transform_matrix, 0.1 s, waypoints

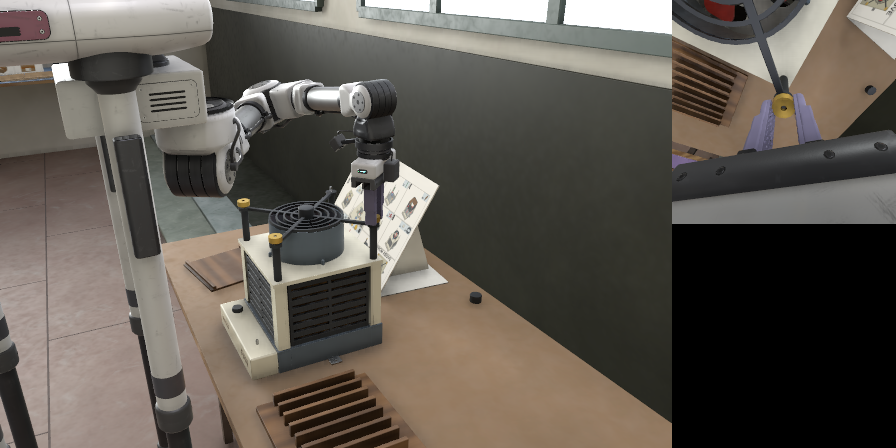R 548 -64 290, 1 0 -100, 77 64 0, 23. Base. Camera 37 -982 725, 39 83 -40, 90 -43 -2
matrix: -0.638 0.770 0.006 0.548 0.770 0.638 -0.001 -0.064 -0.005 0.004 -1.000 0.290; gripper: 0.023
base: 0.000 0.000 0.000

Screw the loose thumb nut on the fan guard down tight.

matrix: -0.436 0.900 0.003 0.546 0.900 0.436 0.005 -0.064 0.003 0.005 -1.000 0.290; gripper: 0.035
